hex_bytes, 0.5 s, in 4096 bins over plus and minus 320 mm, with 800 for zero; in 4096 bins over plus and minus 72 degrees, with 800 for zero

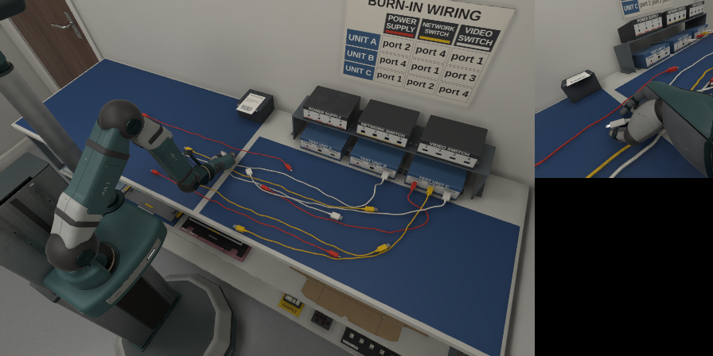R -258 941 868, -10 52 85, 99 0 12, 18, tips 16 24 124, 16 71 125, 7 45 65. Base. Camera 1819, -8 78 62, 100 10 0

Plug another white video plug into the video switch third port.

8237B97BE8098007FBC558008008008008008008007F881A800800800
